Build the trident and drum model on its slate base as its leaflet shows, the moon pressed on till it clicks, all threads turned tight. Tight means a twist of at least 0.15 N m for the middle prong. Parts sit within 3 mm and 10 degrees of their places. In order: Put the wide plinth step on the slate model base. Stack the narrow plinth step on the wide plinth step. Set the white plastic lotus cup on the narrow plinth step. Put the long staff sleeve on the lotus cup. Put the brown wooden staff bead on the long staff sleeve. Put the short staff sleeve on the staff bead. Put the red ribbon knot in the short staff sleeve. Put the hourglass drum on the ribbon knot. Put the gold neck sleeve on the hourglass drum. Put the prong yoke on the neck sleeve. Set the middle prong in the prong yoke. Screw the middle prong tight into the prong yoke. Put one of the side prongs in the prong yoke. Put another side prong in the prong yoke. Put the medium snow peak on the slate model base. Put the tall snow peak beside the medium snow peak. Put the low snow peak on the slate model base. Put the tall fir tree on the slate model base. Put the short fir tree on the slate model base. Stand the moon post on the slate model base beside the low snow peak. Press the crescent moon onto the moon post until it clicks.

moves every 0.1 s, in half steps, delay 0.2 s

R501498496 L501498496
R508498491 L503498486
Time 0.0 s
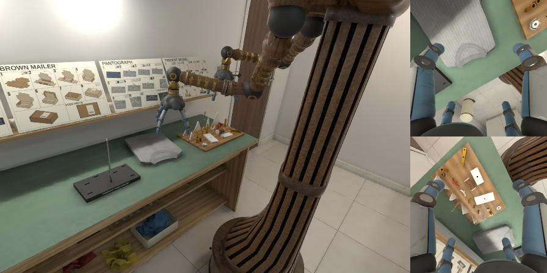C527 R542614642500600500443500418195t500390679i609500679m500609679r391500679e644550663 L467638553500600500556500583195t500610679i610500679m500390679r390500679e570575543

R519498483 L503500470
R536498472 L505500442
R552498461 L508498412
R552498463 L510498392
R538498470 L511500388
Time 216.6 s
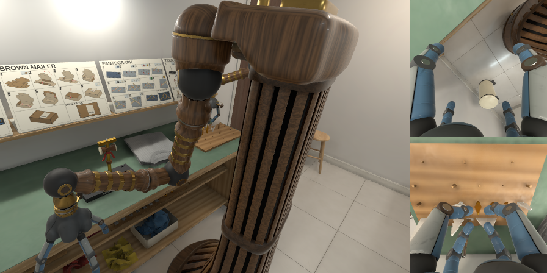C527 R525667653500600499400500500043t500469679i531500679m500531679r469500679e609551613 L407682382500600500558500582195t500610679i610500679m500390679r390500679e482643445

R500498498
hold
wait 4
R497496495
hold
R499496496
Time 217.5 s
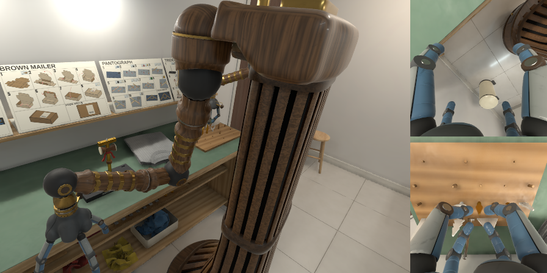C527 R525668654500600500400500500043t500469679i531500679m500531679r469500679e610551613 L407682382500600500558500582195t500610679i610500679m500390679r390500679e482643445

hold
hold
R501504496t500501500i499500500m500498500r502500500
R501512496t500504500i496500500m500495500r505500500
R498526498500500498500m500495500r505500500
R498538498t500504500i495500500m500495500r505500500e483522503
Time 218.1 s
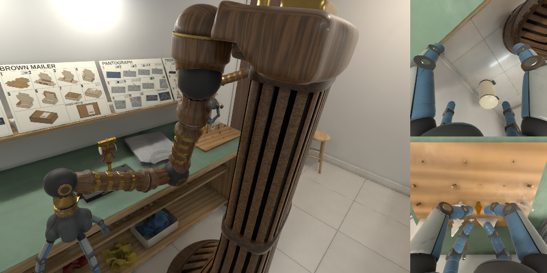C527 R525669654500600500400500500041t500470679i530500679m500531679r469500679e609551613 L407682382500600500558500582195t500610679i610500679m500390679r390500679e482643445

R499544496t500501500i498500499m500498499r502500499e483522503
R500544498t500505498i493500497m500492497r508500497
R500540498t500501500i499500500m500499500r502500500
R503534496t500504499i494500498m500494498r507500498
R503522496t500507497i489500495m500489495r511500495
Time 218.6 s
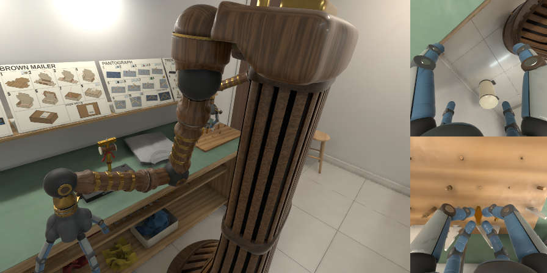C527 R525680654501600499400501500027t500476678i523500677m500523677r477500678e606557613 L407682382500600500558500582195t500610679i610500679m500390679r390500679e482643445

R499512496t500499500i500500501m500499500r501500500
Rt500497502i505500503m500506503r494500503
R500498498i508500505m500509505r491500504
Ri504500502m500505502r495500502
hold
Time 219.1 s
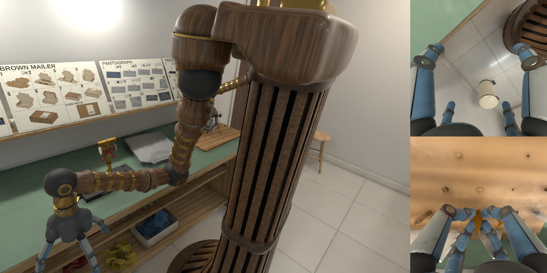C527 R525685654501600500400501500026t500476678i522500678m500522678r479500678e605562613 L407682382500600500558500582195t500610679i610500679m500390679r390500679e482643445

hold
Rt500501500i499500500m500499500r501500500
Rt500505500i494500500m500495500r505500500
Rt500505500
Rt500505500i494500500m500494500r505500500
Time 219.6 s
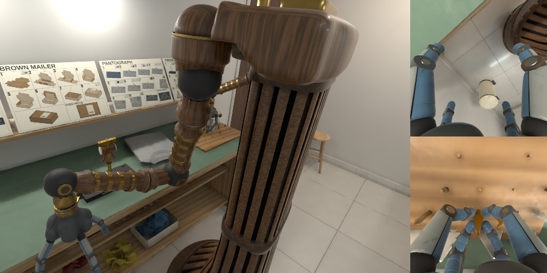C527 R525685654501600500400501500028t500476679i524500679m500524679r477500679e605562613 L407682382500600500558500582195t500610679i610500679m500390679r390500679e482643445

Rt500505500i493500499m500494500r506500500
Rt500505500i494500500m500494500r506500500
Rt500505500i494500500m500494500r506500500
Rt500502499i498500498m500497498r503500498
Rt500506496i491501494m500490494r509500494
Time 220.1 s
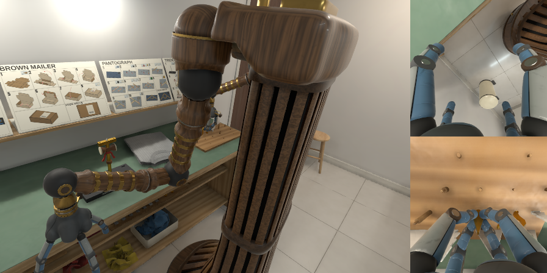C527 R525685654501600500400501500014t500484680i516500680m500517680r484500680e605562613 L407682382500600500558500582195t500610679i610500679m500390679r390500679e482643445

Rt500510493i485501490m501484490r515499490
R500498498t500512493i482501489m501482489r518499489
Rr517498490
Rt500510494
Ri484502491m502484491r516497491
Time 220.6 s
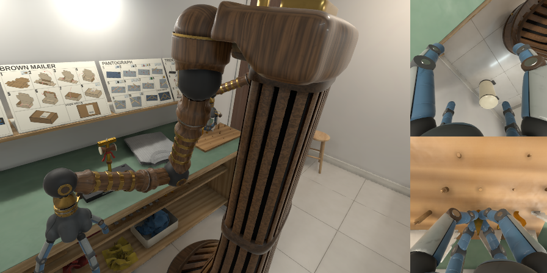C527 R525685654501600500400501500008t500486678i513499678m499514678r486501678e605562613 L407682382500600500558500582195t500610679i610500679m500390679r390500679e482643445

Ri484503491
hold
R500492498
R501484496
R498466491
R494446487m503485490r516496490e505466505
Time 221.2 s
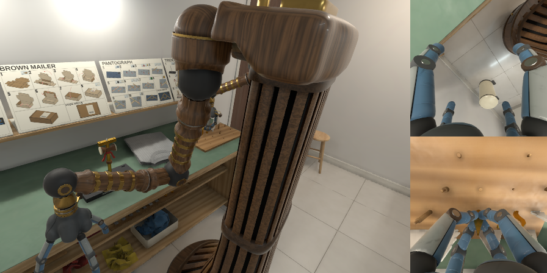C527 R525684654501600500400501500008t500486678i513499678m499514678r486501678e605561613 L407682382500600500558500582195t500610679i610500679m500390679r390500679e482643445

R488432475500498500500e507456505
R482424464e509454504
R472426452500498500500i484504490m503485491r516495490e503458505
R464432442498496500500e490462508
R455438433498496500500e484470509
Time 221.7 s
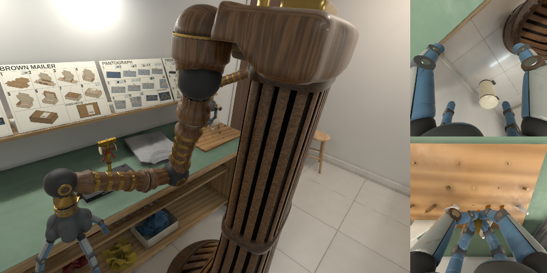C527 R522670649501600500400501499008t500486678i513499678m499514678r486501678e608552614 L407682382500600500558500582195t500610679i610500679m500390679r390500679e482643445

R446444427498496500500e475472512
R444450420498494500500e467474514
R440454418500494500500i485505491m504485492r516494491e461480515
R440458418500496500500e459488515
R438462415498496500500e452494516
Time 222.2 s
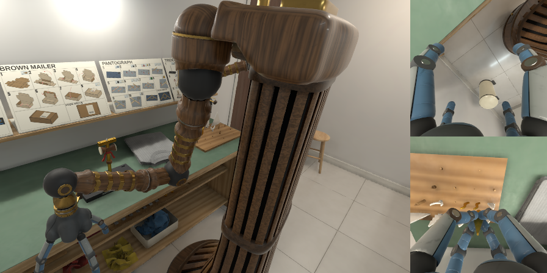C527 R508653629501600500400501495008t500486678i513499678m499514678r486501678e604542616 L407682382500600500558500582195t500610679i610500679m500390679r390500679e482643445

R438466415498494500500e444496516
R436466415498494500500e436492517
R436468415498494500500e430494516
R436468415e426494515
R436470415500496502500i485506491m505485491r516493490e423498510 Le500500500
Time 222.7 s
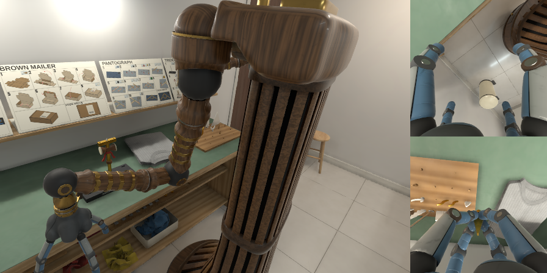C527 R491644606501600500400501490008t500486678i513499678m499514678r486501678e590539620 L407682382500600500558500582195t500610679i610500679m500390679r390500679e482643446

R436470415500494502500e417502507
R438470415500494500500e413498506
R439472413498496500500e410500502
R437470413498496500500e405502497
R434470415500494500500e401498494
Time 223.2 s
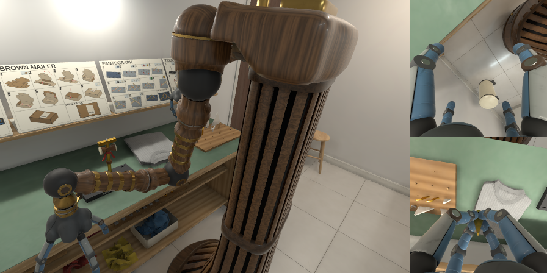C527 R474636584501600500401501486008t500486678i513499678m499514678r486501678e568538622 L407682382500600500558500582195t500610679i610500679m500390679r390500679e482643446

R436472415500494502500e401498488
R436472415500494502500e402498482
R436472415i485507491m506485491r516492490e400498478
R439474413500496500500e400498471
R438472415498494500500e404500468
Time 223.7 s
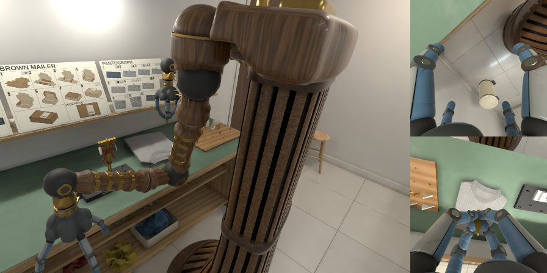C527 R456629561500600500402500481008t500486678i513499678m499514678r486501678e542537620 L407682382500600500558500582195t500610679i610500679m500390679r390500679e482643446

R436472415500494502500e403498462
R436474415500494502500e404496456
R438474415e407498452
R438476415500496502500e412498449 Le500500500
R438476415500494502500e411494441
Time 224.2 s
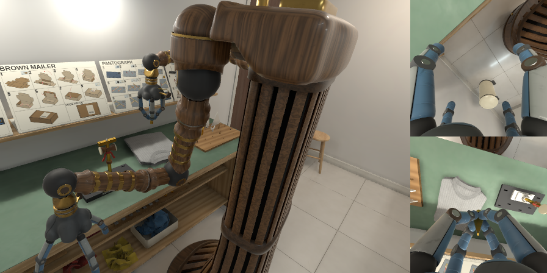C527 R439622538501600500403501476008t500486678i513499678m499514678r486500678e515535610 L407683381500600500558500582195t500610679i610500679m500390679r390500679e482643446

R438478415t499511494m507485491r516491490e418498440
R436476417500496502500e422496437
R438480415500494502500e423498431
R438484415e428500428
R438488417500496502500e431504424 Le500496500
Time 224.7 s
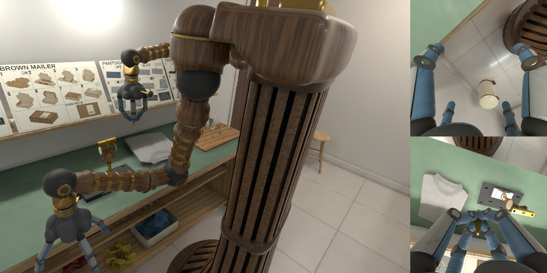C527 R421616514501600500404501472008t500486678i513499678m499513678r486500678e491533593 L407683381500600500558500582195t500610679i610500679m500390679r390500679e482643446

R442496418500496502500e437506423
R446500427500496502500e444508427
R457506437t499511493i484508490m508485491e457514437 Le500500500
R468508453e468514451
R479510470e481512468 Le499508496
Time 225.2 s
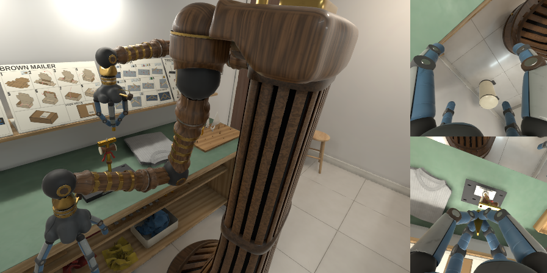C527 R404615492501600500405502469008t500486678i513499678m499514678r486500678e473534572 L407682381500600500558500582195t500610679i610500679m500390679r390500679e483642446

R489502484e489506482
R497502493e496504491
R500498498
hold
hold
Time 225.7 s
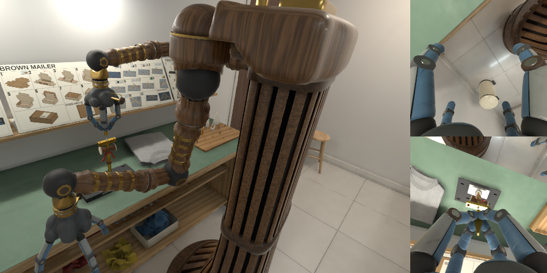C527 R399617486501600500405501469008t500486678i513499678m499514678r486500678e468536564 L407682381500600500558500582195t500610679i610500679m500390679r390500679e483643446

hold
hold
hold
R506498503
R508500503
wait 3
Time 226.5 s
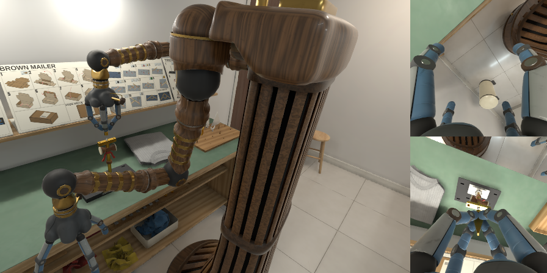C527 R400617486500600500405500469008t500486678i513499678m499514678r486500678e468536564 L407683381500600500558500582195t500610679i610500679m500390679r390500679e483643446

hold
Rt499511494i484509490m509485491r516490490
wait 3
R504500501
R504502501500498502500
R504508501502498502500
R504512501
R504512499502500502500
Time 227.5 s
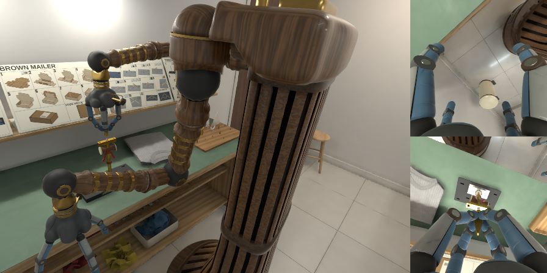C527 R400618486500600500405500468008t500486678i513499678m499514678r486500678e468536564 L407683381500600500558500582195t500610679i610500679m500390679r390500679e483643446

R504512499502500502500
R504512499502500502500
R502510500
R504506501
R504502499
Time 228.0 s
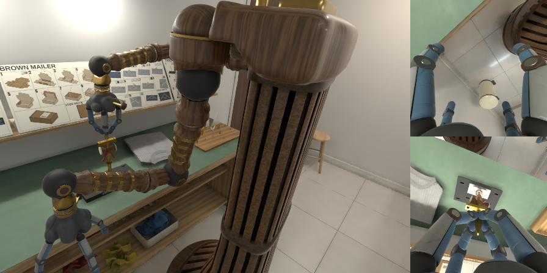C527 R400621486498600502405499468008t500486678i513499678m499514678r486500678e468538564 L407683381500600500558500582195t500610679i610500679m500390679r390500679e483643446

R504500499
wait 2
R504498501t499513492i481510487m510482488r519490487
R504500501t499517489i475509482m510475483r526491482
Rt499518489i474509482
Rt499518489i474509482m510475483
R504500501500504500500t499518489r526490482
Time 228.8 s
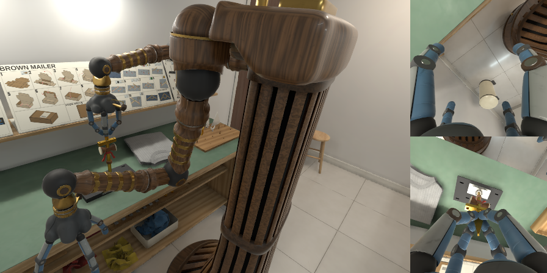C527 R400623486498600502405499468007t500487677i512499678m499513678r487501678e468539564 L407682381500600500558500582195t500610679i610500679m500390679r390500679e483643446

R504500501500512500500t499518489
R504500501500544500500t499517489e495496493
R504500499500580500500
R504500501500596500500
R504500501500596500500e499504496
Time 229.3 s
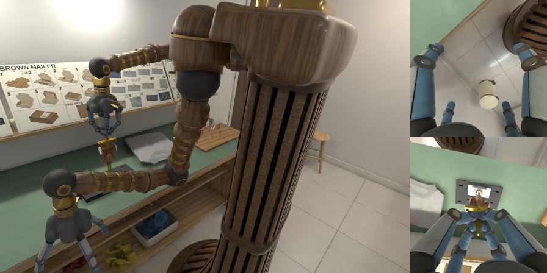C527 R400623486499600502400499491007t500487677i512499678m499513678r487501678e468538563 L407683381500600500558500582195t500610679i610500679m500390679r390500679e483643445

R504500501500596500500t499517489i474510482r526489482 Le500492502
R504500501500598500500t499517489m510474482e495502493
R504498501500598500500t499517489 Le498508498
R504498501500598500500t499517489
R504500501500598500500t499517489
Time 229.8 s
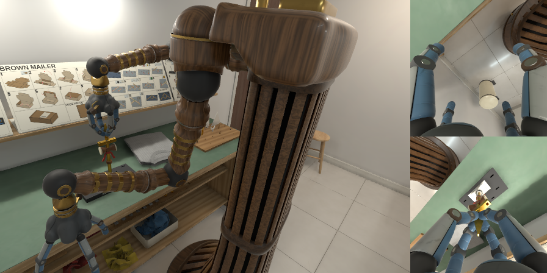C527 R400623486501600503432499574007t500487677i512499678m499513678r487501678e467539562 L407683381500600500558500582195t500610679i610500679m500390679r390500679e482644446

R504500503500596500500t499517489r526488482
R504500503500596500500t499517489e500506500
R504500503500590500500t499517489
R504500501500556500500t499517489i474511482
R504498501500520500500t499517489
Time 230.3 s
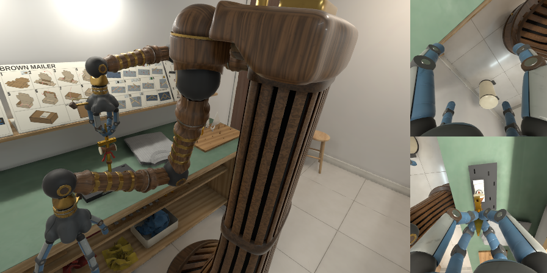C527 R400623486503600501517499599007t500487677i512499678m500513678r487501678e467540562 L407682381500600500558500582195t500610679i610500679m500390679r390500679e483643446

Rt499517489
Rt499517489
R504500501t499513492i480504487m504480488r520496487
Rt500505497i493503496m503493496r507496496
Rt500499500i501500500m500501500r499500500
Rt500499500
Rt500498500i502501500m501502500r499499500
Rt500498500i502501500m501502500r498499500
Rt500494500i507501500m501506500r494499500
Rt500486500i515502500m502514500r486498500
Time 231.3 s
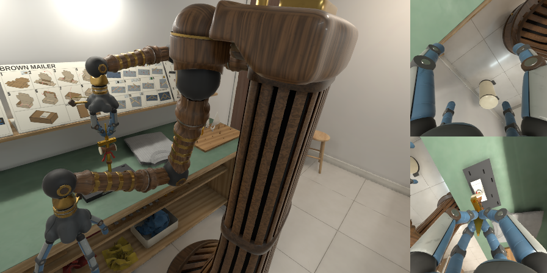C527 R399623486503600500533499594011t500485678i514498678m498515678r485502678e468541563 L407683381500600500558500582195t500610679i610500679m500390679r390500679e483643446

Rt500486500i516502500m501513500r486499500
Rt500492501i510501501r491499501
hold
Rt500501501i500500501m500501501
hold
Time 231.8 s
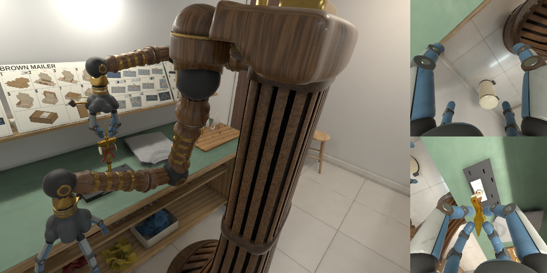C527 R400623486503600500533499594038t500470678i528500678m500528678r472500678e468541563 L407682381500600500558500582195t500610679i610500679m500390679r390500679e483643446

hold
hold
R504498501500468502500e500496500
R504498501500434502500
R504496501500416500500e495498493
R504496499500408500500 Le498502498
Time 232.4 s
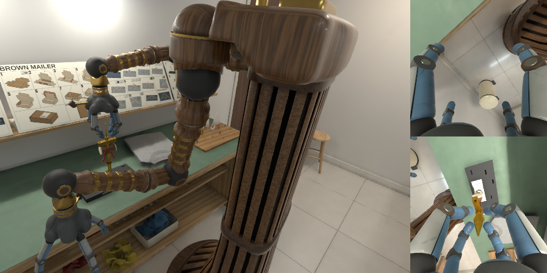C527 R400623486503600501517499599040t500471679i530500679m500530679r470500679e468540563 L407683381500600500558500582195t500610679i610500679m500390679r390500679e483643446

R502498498500404502500
R502498500500404502500
R506500501500404500500e500504500
R504496501500404500500e498494498
R504498501500404500500
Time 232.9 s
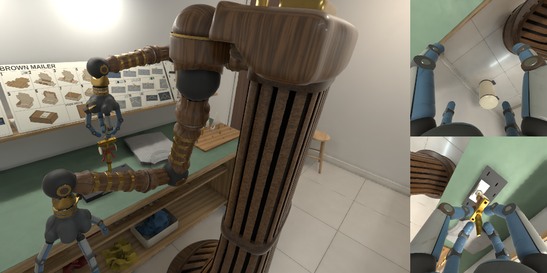C527 R400623486501600502435499576040t500471679i530500679m500530679r470500679e468540563 L407683381500600500558500582195t500610679i610500679m500390679r390500679e482643446

R504498501500404500500e502500502
R504498501498406500500
R504498501498408500500e503500505
R504500501500408500500 Le498502498
R502498500500408500500
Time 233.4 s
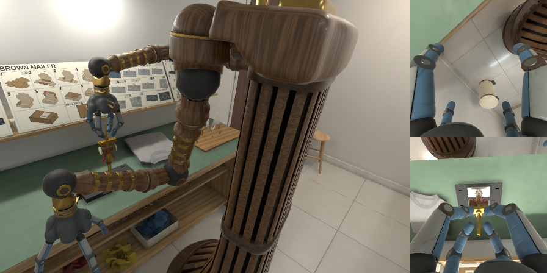C527 R400623486499600501400500495040t500471679i530500679m500530679r470500679e468539564 L407683381500600500558500582195t500610679i610500679m500390679r390500679e483643446

R504498501500408500500e502502502
R502496500500408500500
R504498501500408500500e500498500
R504500501500408500500
R502496502500408500500e498500498
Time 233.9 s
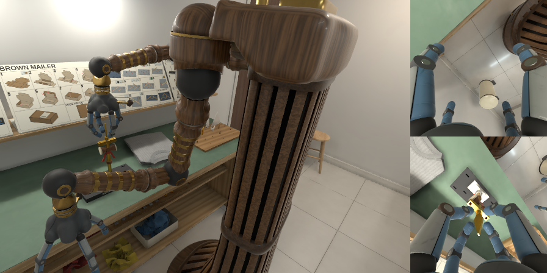C527 R400623486499600500440500420040t500471679i530500679m500530679r470500679e468539564 L407683381500600500558500582195t500610679i610500679m500390679r390500679e483642446

R504498501500406500500
R504498501500406500500e497500495
R504498501500408500500
R502496500502408500500e500500498
R504500501502408500500 Le500500498
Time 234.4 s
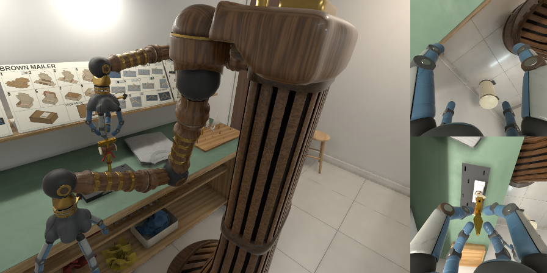C527 R400623486500600499525499403040t500471679i530500679m500530679r470500679e469539564 L407682381500600500558500582195t500610679i610500679m500390679r390500679e482643446

R502498500500408500500e497498495
R504500499500408500500
R502494498500422502500
R504498501500458502500e500500500
hold
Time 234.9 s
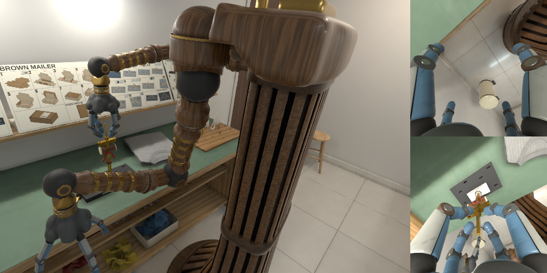C527 R400623486500600500590500456040t500471679i530500679m500530679r470500679e468539564 L407682381500600500558500582195t500610679i610500679m500390679r390500679e482644445

R504498501500500500500
hold
hold
Rt500505500i496500500m500495500r504500500
Ri495500500r505500500
Rt500506500i495500500m500494500r505500500
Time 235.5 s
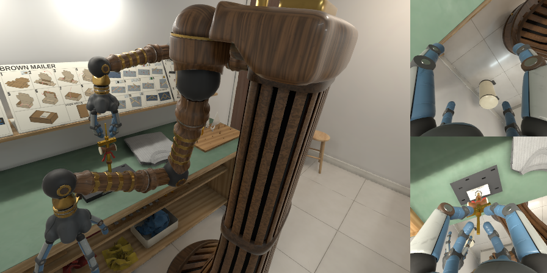C527 R400623486500600500594500466039t500471679i530500679m500530679r470500679e468539564 L407683381500600500558500582195t500610679i610500679m500390679r390500679e483643446

Rt500506500i495500500m500494500r505500500
Rt500506500i495500500m500494500r505500500
Rt500506500i495500500m500494500r505500500
Rt500506500i495500500m500494500r506500500
Rt500506500i495500500m500494500r506500500
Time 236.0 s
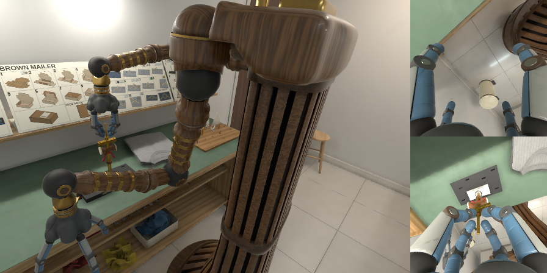C527 R400623486500600500594500466021t500481679i522500679m500521679r478500679e468539564 L407682381500600500558500582195t500610679i610500679m500390679r390500679e483643446

Rt500501499i494500499m500493499r506500499
Ri494500500m500496499r506500499
Ri495500500m500499499r501500500
Rt500508497i493500496m500490495r508501496
Rt500516492i483499488m499480488r519501488
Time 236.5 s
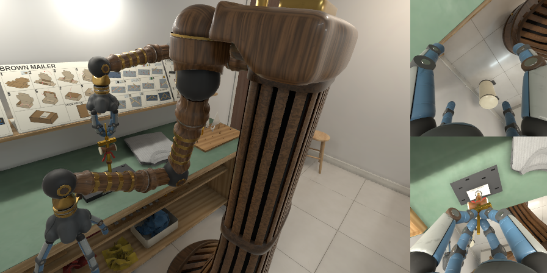C527 R400623486500600500594500466013t500483679i515500680m500515680r484499680e468539564 L407683381500600500558500582195t500610679i610500679m500390679r390500679e483643446

Rt500522487i474499481m499471480r528501480
Ri475498482m498472481r527502481
Rr525503483
Ri476497483
Rr524504484
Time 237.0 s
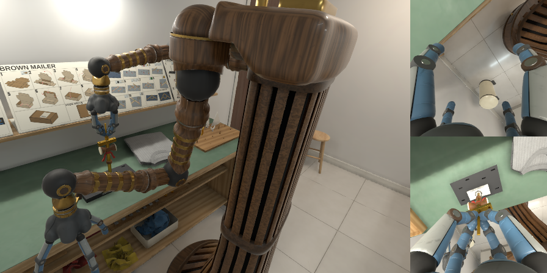C527 R400623486500600500594500466006t500487678i513502677m501512678r488498677e468539564 L407683381500600500558500582195t500610679i610500679m500390679r390500679e483643446

Ri476496483
R504496501500514500500
R504496501500546500500
R504496501500574500500e497500495
R504496501500588500500i476495483r524505484
R504496501500592500500e497500495
R504496501500592500500
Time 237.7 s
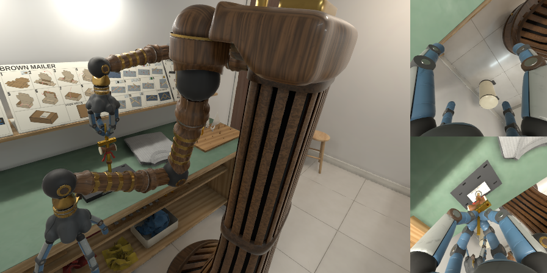C527 R400623486500600500574500432006t500487678i513502677m501512678r488498677e468539564 L407683381500600500558500582195t500610679i610500679m500390679r390500679e483643446

R504496501500592500500e497500495
R504496501500592500500i476494483r524506484
R504496501500592500500e497502495
R504496501500594500500
R504496501500594500500e497500495
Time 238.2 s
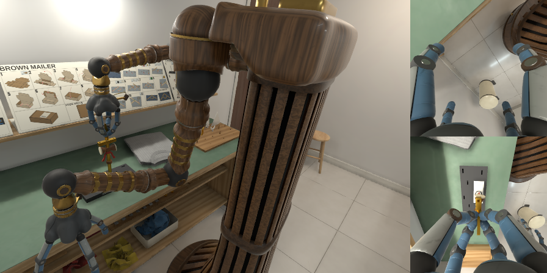C527 R400623486500600500495500400006t500487678i513501677m501512678r488498677e468539564 L407683381500600500558500582195t500610679i610500679m500390679r390500679e483643446

R504496501500592500500
R504496501500592500500i475493483m497473482r523507484e498500498
R504496501500592500500 Le500494500
R504496501500592500500
R504496501500594500500
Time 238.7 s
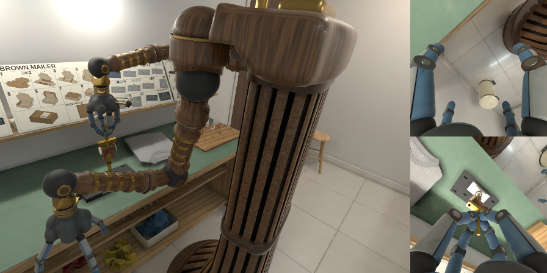C527 R400623486500600500419500441006t500487678i513501677m501512678r488498677e468539564 L407683381500600500558500582195t500610679i610500679m500390679r390500679e482644445

R504496501500594500500e498506498
R504496501500592502500 Le498502498
R504496501500592502500i475492482m496473481r523508484
R504496501498592500500
R504496501498592500500e500504500
